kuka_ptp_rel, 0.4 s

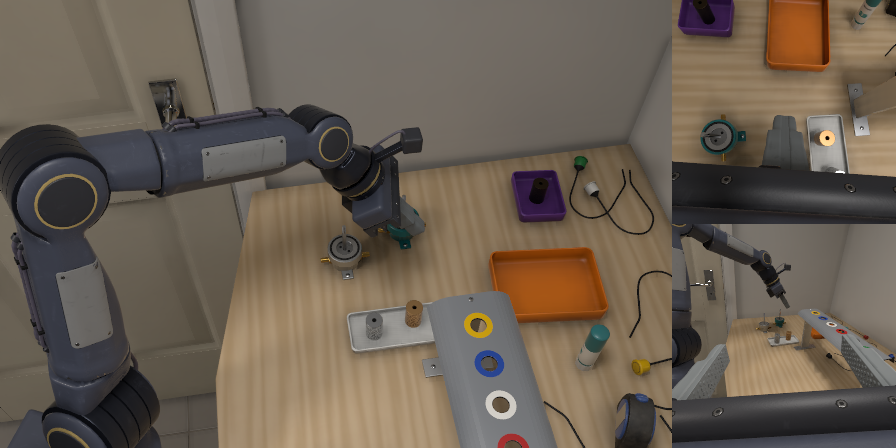R joints 4 6 3 103 65 86 62, 380 -66 313, -5 99 -9, 98 6 17, 110. L joints -7 -3 -56 95 9 43 135, 371 569 148, 55 16 -82, 28 -96 0, 0. Torso joints 386. Base. Camera 469 -49 999, -19 56 -81, 96 29 -3

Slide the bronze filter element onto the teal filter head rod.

L: PTP_REL {A1 -0.49, A2 -1.16, A3 2.25, A4 2.87, A5 -3.18, A6 -2.29, A7 3.19}
L: GRIP(40.0)
